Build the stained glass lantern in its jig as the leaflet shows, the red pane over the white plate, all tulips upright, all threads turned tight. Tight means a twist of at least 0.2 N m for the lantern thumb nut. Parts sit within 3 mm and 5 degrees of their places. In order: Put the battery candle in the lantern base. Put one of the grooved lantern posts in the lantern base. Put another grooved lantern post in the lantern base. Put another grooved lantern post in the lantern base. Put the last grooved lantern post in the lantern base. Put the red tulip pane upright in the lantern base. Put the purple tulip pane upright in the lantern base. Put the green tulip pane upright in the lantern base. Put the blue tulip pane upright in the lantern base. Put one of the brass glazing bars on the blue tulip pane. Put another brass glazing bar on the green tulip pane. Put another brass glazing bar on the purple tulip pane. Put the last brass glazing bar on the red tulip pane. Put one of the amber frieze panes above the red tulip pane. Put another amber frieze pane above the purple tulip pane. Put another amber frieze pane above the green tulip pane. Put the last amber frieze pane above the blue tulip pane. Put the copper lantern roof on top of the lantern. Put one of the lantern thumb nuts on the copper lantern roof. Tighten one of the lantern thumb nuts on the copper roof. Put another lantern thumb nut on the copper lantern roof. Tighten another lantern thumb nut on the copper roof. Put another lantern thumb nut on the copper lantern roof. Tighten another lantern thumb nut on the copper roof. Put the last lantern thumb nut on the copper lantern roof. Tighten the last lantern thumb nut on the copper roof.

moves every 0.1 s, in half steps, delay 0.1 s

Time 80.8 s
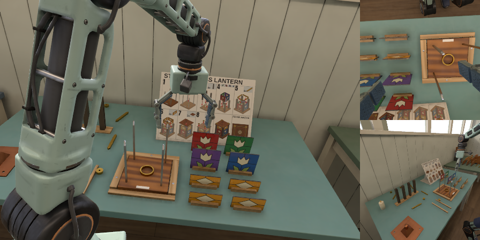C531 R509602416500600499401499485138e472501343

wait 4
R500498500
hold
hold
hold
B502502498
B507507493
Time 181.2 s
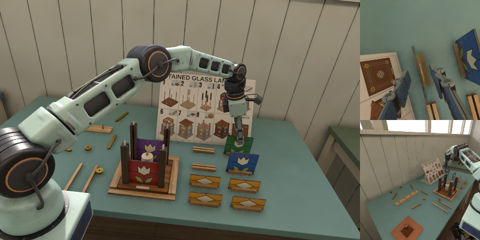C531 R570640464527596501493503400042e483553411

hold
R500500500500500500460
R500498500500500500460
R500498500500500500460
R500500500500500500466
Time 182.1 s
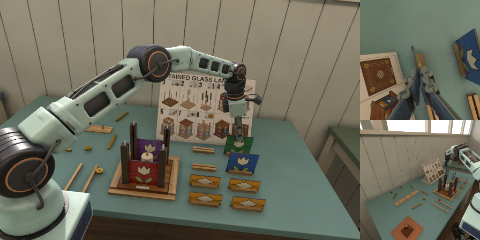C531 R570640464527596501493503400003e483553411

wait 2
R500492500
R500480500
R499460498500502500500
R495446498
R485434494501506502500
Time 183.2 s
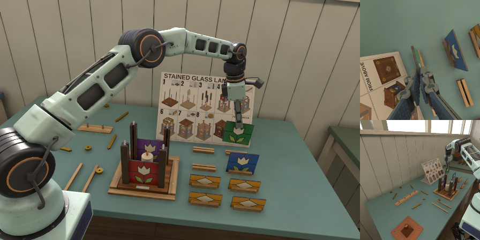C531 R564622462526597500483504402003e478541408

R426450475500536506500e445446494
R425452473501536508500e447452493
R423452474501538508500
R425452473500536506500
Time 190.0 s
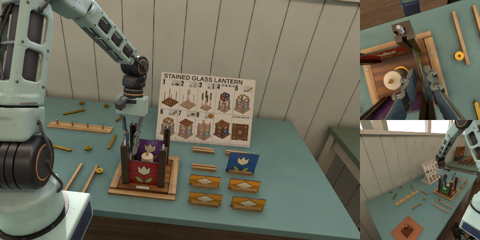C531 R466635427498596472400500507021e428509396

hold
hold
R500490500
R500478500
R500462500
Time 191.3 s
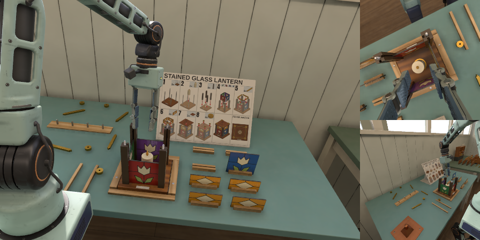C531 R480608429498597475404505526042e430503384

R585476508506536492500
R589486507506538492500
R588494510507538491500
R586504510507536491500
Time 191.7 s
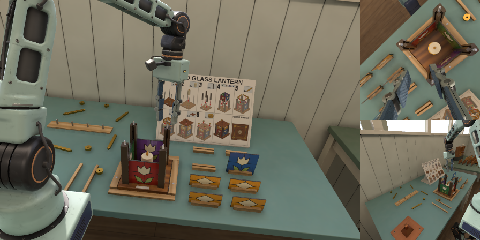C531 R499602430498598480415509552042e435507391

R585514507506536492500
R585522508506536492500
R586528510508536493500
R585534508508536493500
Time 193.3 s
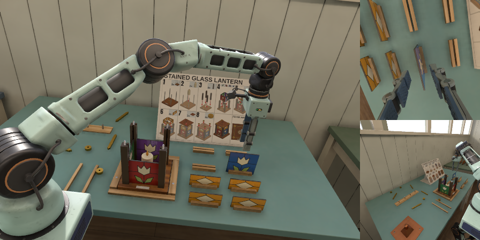C531 R568627437499600499504501600042e487551406

hold
R500500500500500500500
hold
hold
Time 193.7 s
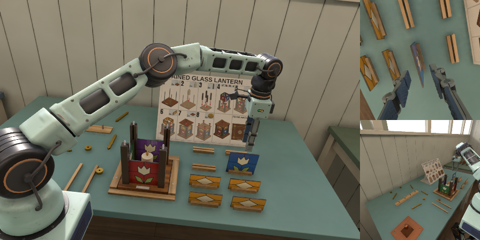C531 R570628438500600500506500600042e488553405

R499508498502500499500
R498516494504500501500
R498530494504500501500
R498538494504502501500
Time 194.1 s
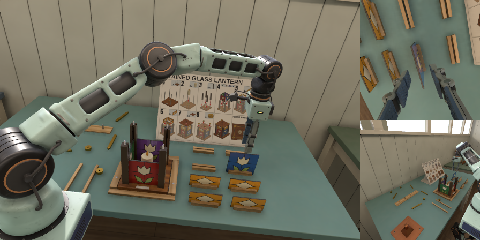C531 R569630437500600501506499600042e488552406

R499542496
R501540497
R500530500
R500520500
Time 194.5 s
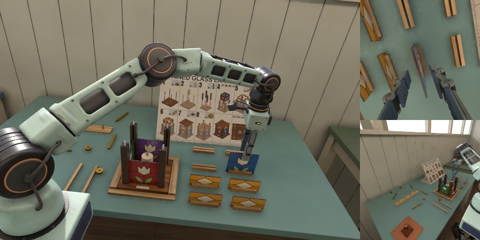C531 R569638436499600503507497600042e487553406

hold
hold
R500500500500500500460
R500500500500500500460
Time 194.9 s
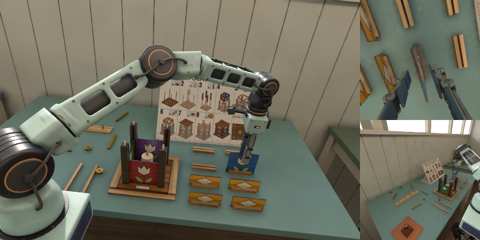C531 R569641436499600503507497600042e488554407

R500500500500500500460
hold
hold
hold
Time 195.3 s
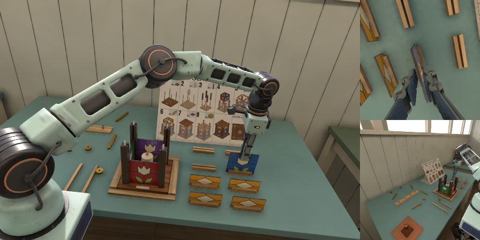C531 R569641436499600503507497600007e488554407

hold
hold
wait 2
R500492500
R500480500
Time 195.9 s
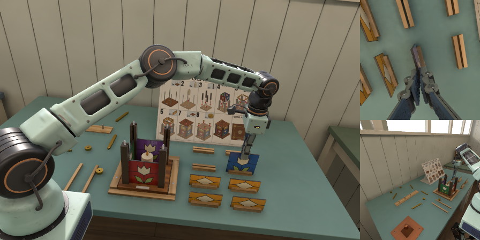C531 R569641436499600503507497600003e488554407

R500462500500498500500
R496450499
R489442498500492500500
R478438497499486498500
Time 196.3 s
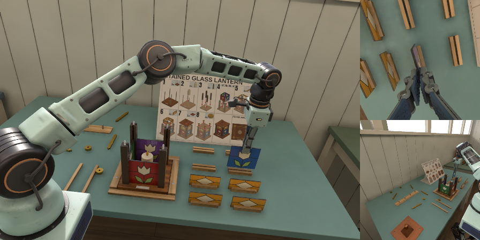C531 R569632436500600503506497600003e487551406

R466446495499478498500e462454507
R458458494498472501500
R451464494498466501500
R449466492497464499500
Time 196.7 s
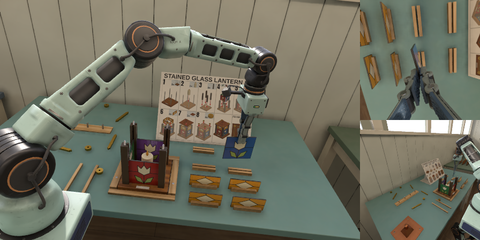C531 R561621435500600503487497599003e479541406

R447470493497464499500
R445470494498464501500
R446470491498464501500
R446468491498464501500
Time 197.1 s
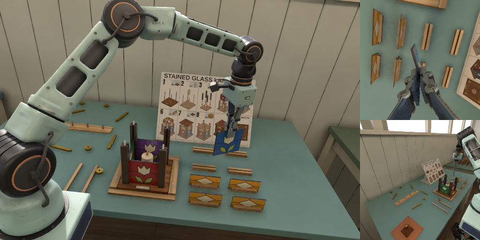C531 R549615434500600502460498592003e468529404

R447468493498464501500
R447470493498464501500
R447470493498464501500
R447468493498464501500
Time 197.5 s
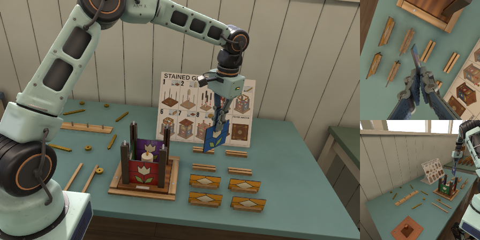C531 R537608432500600502436499577003e459519399

R449468492498464501500
R447470493498464501500
R446470491498464501500
R446470491498464501500
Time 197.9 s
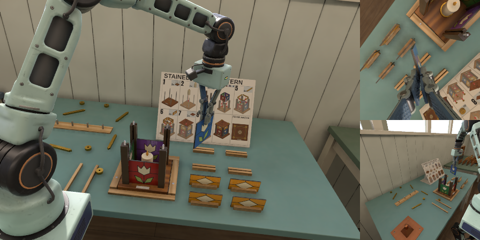C531 R526601430501600501417500556003e450511392

R447470493498464501500
R447470493498464501500
R447468493499464503500
R449470492499466503500
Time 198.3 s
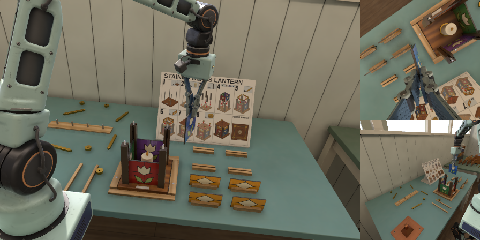C531 R514594428501600500405501531003e443504382

R455474492498468501500
R463478496498474501500
R473484497498482501500
R484492497499490503500
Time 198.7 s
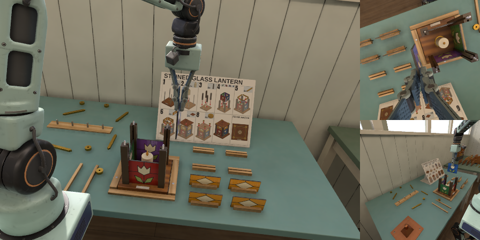C531 R505589427501600499400501510003e438500374

hold
hold
hold
hold
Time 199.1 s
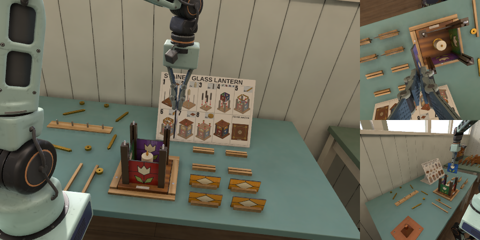C531 R504588427499600499400500507003e437500373

R490500497
R481500494
R471502491499498498500
R467506490500498500500
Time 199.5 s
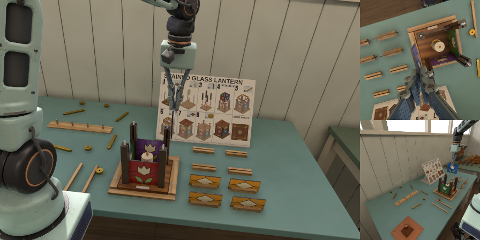C531 R501589426500600499400500507003e436499371

R474512492
R487516494
R495520498
R498520501
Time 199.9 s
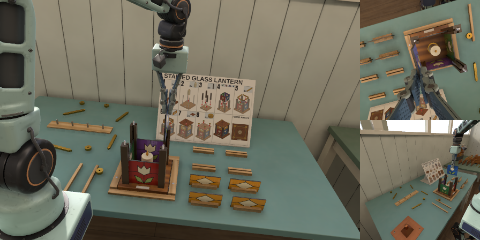C531 R496592424500600499400500506003e434498366

R500516500
R500510500
hold
hold
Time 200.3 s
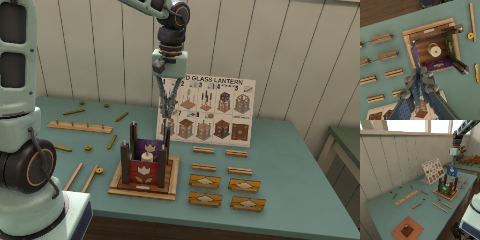C531 R496595424500600499400500506003e435498367

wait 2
R500502500
R500504500
R502506499
hold
R499504498
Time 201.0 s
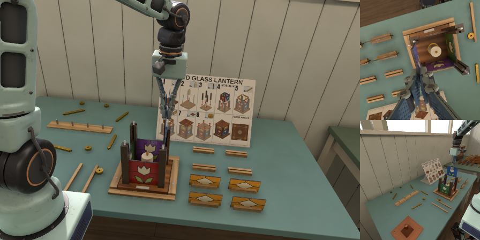C531 R496596424500600499400500506003e435499368

hold
hold
hold
R500510500
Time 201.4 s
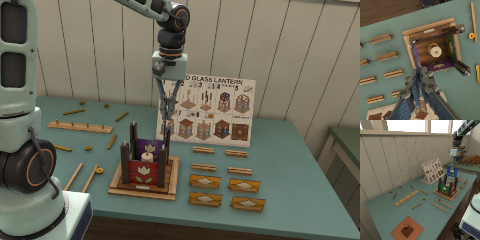C531 R496596424500600499400500506003e435499368

R500524500
R501544502
R500560500
R500574500
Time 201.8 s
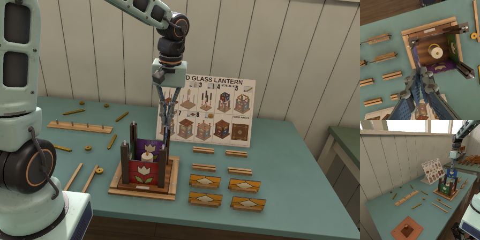C531 R496604424499600499400499506003e436499370

R500574500e505510539
R500576500
R500574500
R500572500
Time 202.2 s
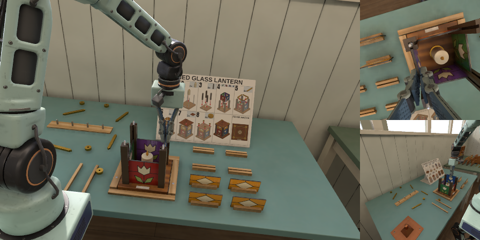C531 R496621424499600499400499506003e438502379

R500566500
R500550500
R499536498
R500518500
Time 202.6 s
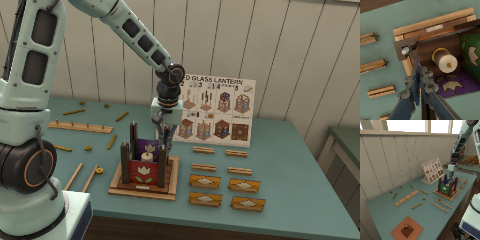C531 R496634424499600499400499506003e441506387

R500508500
hold
hold
R498502501499500498516
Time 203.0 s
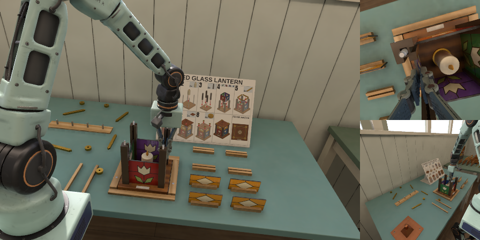C531 R496636424500600499400500506003e442506388

hold
R500502500
hold
hold
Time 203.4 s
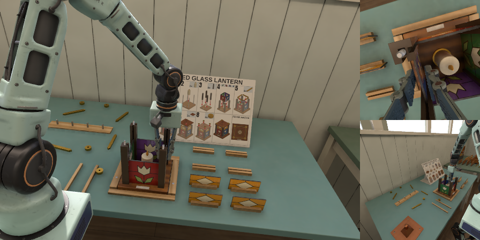C531 R496636424500600499400501506022e442506388

hold
R500484500
R500466500
R500440500
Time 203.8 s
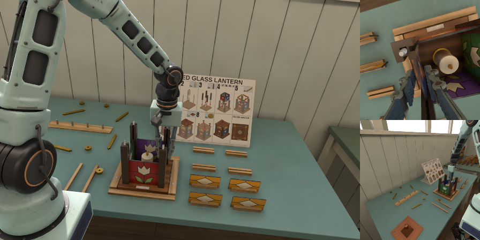C531 R496633424501600499400501506022e441506388

R500418500
R499406498
R497404499
R500406500499500503500
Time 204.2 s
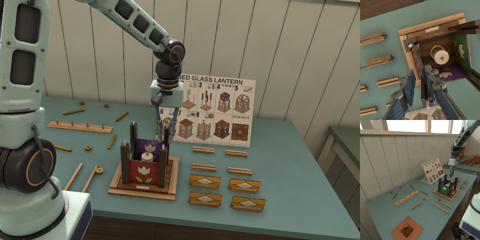C531 R496615424501600500400501506022e437501377

R500412500
R500432500
R500456500
R501482502
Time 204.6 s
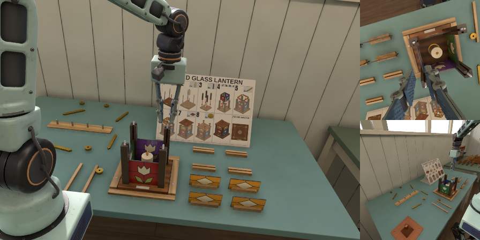C531 R496598424500600499400500506022e435498369

hold
hold
hold
hold
B502504500
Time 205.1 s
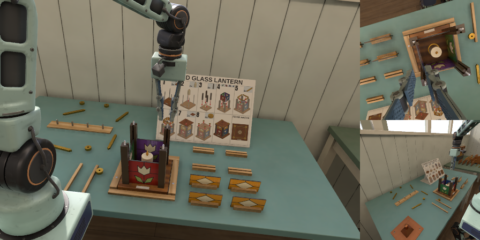C531 R496597424500600499400500506022e435498368

B507512500
B513520500
B516526500
B518530501
